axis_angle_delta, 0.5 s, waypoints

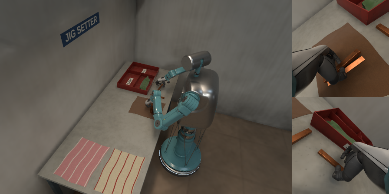R 397 -336 23, 0 1 -100, 99 -15 0, 16, tips 17 25 107, 17 69 108, 6 43 74. L 391 5 19, -32 -18 -93, -94 -8 34, 5, tips 17 -31 108, 18 -57 109, 6 -45 63. Base. Camera 117 1285 1292, 19 -73 -66, -95 -31 6

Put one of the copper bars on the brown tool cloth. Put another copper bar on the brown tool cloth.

right position: 0.0 -0.1 -1.2; rotation: -0.85 0.53 0.05 0.5; gripper: 1.6; thumb: 0.0 0.0 0.0; index: 0.0 0.0 0.0; middle: 0.0 0.0 0.0
left position: 0.1 0.0 -0.7; rotation: -0.01 0.00 -1.00 2.3; gripper: 0.0; thumb: 0.0 -0.4 -0.3; index: 0.2 1.2 -0.8; middle: 0.0 0.0 0.0
base: 0.0 0.0 0.0
